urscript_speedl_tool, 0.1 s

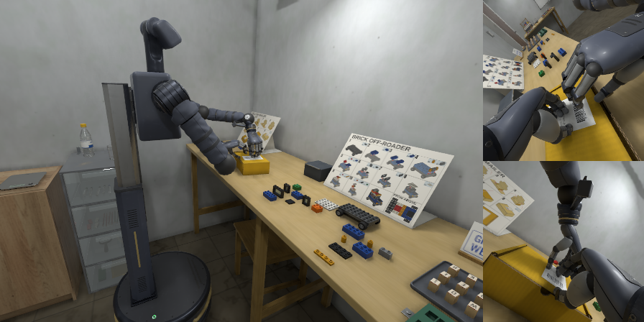R 12 378 1259, 64 74 22, 70 -67 24, 28, tips 15 24 123, 21 67 126, 4 67 126, -13 68 122, -27 70 110. L 75 389 1287, -1 100 4, -39 -4 92, 21, tips 15 -29 125, 21 -64 125, 5 -65 125, -12 -66 122, -28 -68 109. Base. Camera 477, 1 32 95, 100 -3 0

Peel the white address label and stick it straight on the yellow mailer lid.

speedl(in_tool([-0.019, -0.025, -0.137, 0.52, 0.03, -0.19]), a=5) # right
rq_move(165) # right
set_thumb([0.000, 0.000, 0.000]) # right
set_index([0.000, 0.000, 0.000]) # right
set_middle([0.000, 0.000, 0.000]) # right
set_ring([0.000, 0.000, 0.000]) # right
set_little([0.000, 0.000, 0.000]) # right
speedl(in_tool([0.012, 0.007, -0.006, 0.00, 0.00, 0.00]), a=5) # left
rq_move(190) # left
set_thumb([0.000, 0.000, 0.000]) # left
set_index([0.000, 0.000, 0.000]) # left
set_middle([0.000, 0.000, 0.000]) # left
set_ring([0.000, 0.000, 0.000]) # left
set_little([0.000, 0.000, 0.000]) # left
set_base([0.000, 0.000, 0.00])
